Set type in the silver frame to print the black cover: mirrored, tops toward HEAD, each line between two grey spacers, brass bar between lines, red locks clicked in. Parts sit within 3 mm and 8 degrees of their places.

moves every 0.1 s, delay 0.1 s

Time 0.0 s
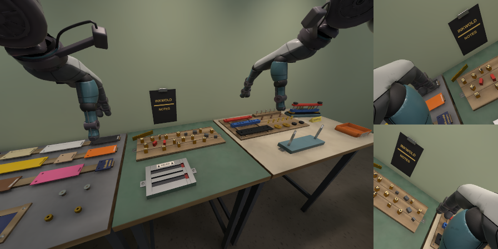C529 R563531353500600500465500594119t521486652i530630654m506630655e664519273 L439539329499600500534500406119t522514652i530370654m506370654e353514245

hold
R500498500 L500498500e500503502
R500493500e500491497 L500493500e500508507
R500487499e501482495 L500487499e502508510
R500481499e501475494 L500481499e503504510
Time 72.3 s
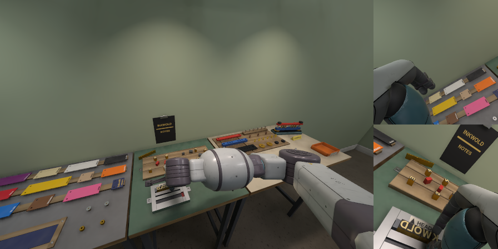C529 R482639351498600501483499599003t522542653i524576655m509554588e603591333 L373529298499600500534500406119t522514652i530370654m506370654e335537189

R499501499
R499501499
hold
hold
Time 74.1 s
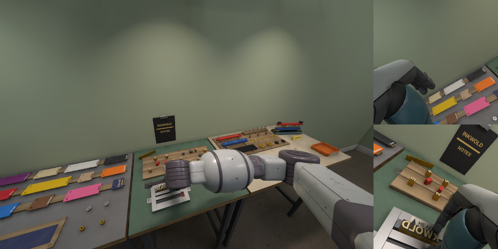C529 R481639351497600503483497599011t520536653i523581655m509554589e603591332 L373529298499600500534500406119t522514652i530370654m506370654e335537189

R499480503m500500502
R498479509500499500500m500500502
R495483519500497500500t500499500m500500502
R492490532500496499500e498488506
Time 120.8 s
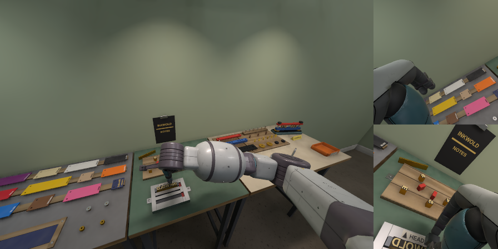C529 R480630355501600495489505599004t521540653i524574655m508555589e596596333 L373529298499600500534500406119t522514652i530370654m506370654e335537189

R480503460497496499500e475510503
R484504467498497500500e479510501
R489506477498498500500
R493505485499498500500
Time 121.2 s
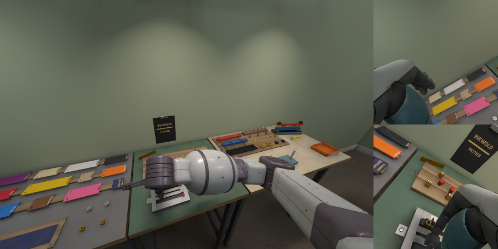C529 R471632337502600492484508598004t521540653i524574655m508555589e586601334 L373529298499600500534500406119t522514652i530370654m506370654e335537189

R497504493
R499502497
hold
hold
R500501500
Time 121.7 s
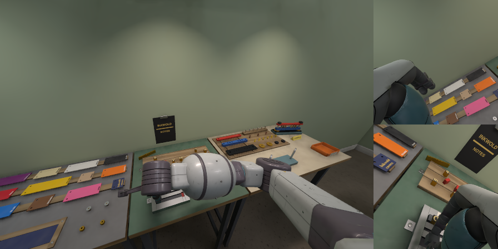C529 R470633334502600492482509598004t521540653i524574655m508555589e583603334 L373529298499600500534500406119t522514652i530370654m506370654e335537189

R500505500500501499500t501503500
R500509501500502499500
R499510501
R499508501500501500500
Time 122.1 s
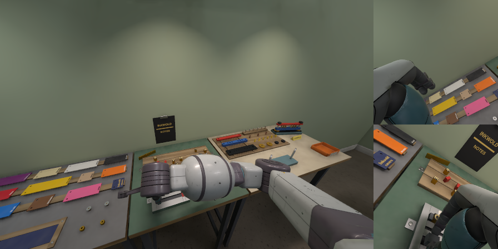C529 R470636334503600491484509598004t522540654i524574655m508555589e583604333 L373529298499600500534500406119t522514652i530370654m506370654e335537188

R500505501
R500504501
R500503501
R500502501
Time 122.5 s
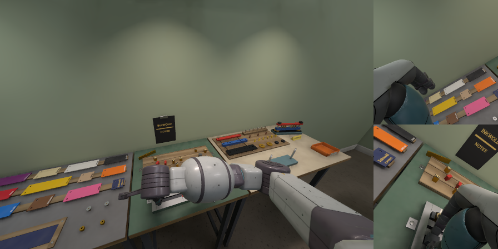C529 R469638334503600491485509598004t522540654i524574655m508555589e583605333 L373529298499600500534500406119t522514652i530370654m506370654e335537189

R500501500503500501500
R500501499507500502500
R501501497509500503500
R501502496509500503500e505501499
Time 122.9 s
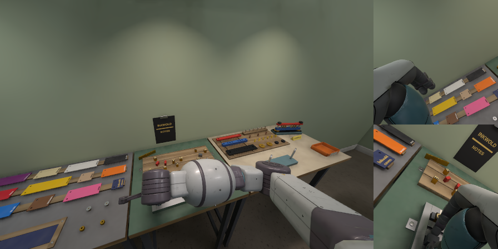C529 R469639334501600498484503599004t522540654i524574655m508555589e584606332 L373529298499600500534500406119t522514652i530370654m506370654e335537189

R501501497506500502500
hold
hold
Ri500498500
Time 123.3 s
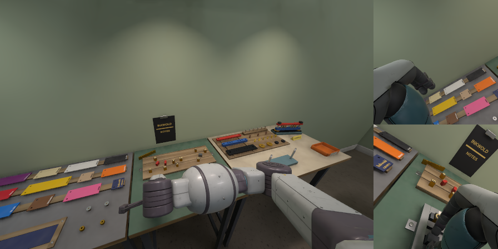C529 R470639334499600505485495599004t522540654i524574655m508555589e585606332 L373529298499600500534500406119t522514652i530370654m506370654e335537189

Rt500501500i500499500
Rt500499500i500500499
Ri500500499
Rt500498500i500501500
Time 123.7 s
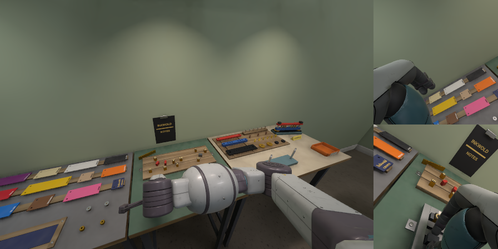C529 R470639334499600505485495599004t522540654i524575655m508555589e585606332 L373529298499600500534500406119t522514652i530370654m506370654e335537189

Rt500498500i500501500
Rt500495500i499504500
Rt500493500i499505500m500500501
Rt500492500m500500502
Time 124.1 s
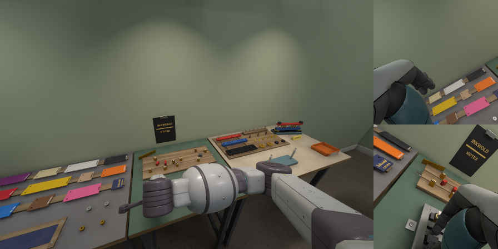C529 R470639334499600505485495599007t522539653i523578655m508555589e585606332 L373529298499600500534500406119t522514652i530370654m506370654e335537189

Rm500500503
hold
R500497500m500500502
R500492500
